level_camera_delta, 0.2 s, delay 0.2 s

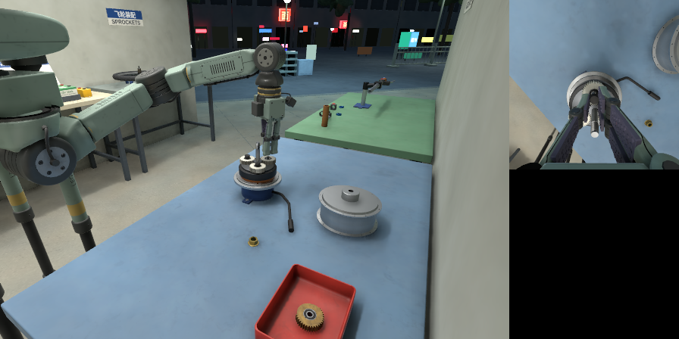R 39 290 763, 0 100 0, 48 0 -88, 13. Base. Camera 1234, 0 43 90, 100 0 0

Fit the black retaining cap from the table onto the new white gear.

R501513501500500500487
